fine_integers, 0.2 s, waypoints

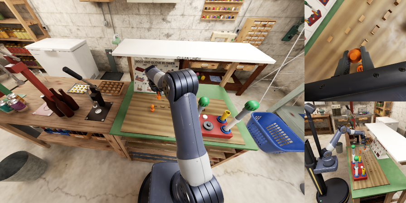R 622 173 151, 18 -26 -95, -58 -81 11, 25. Base. Camera 21 163 703, 68 8 -73, 11 -99 0
62209,17302,15075,27848,-8648,3777,2479,0,0,0

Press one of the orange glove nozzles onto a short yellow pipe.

59318,5487,17977,24865,-13120,2360,17,18,4,8
